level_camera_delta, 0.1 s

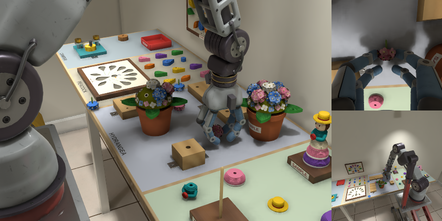R 118 557 872, -2 100 5, 94 1 35, 28, tips 18 -22 147, 18 22 147, -18 18 146, -18 -17 145. Base. Camera 585, -2 48 87, 100 4 0

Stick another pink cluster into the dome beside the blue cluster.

R482468506499504502485t500504499i500495499m500500500r500499500 B500500500
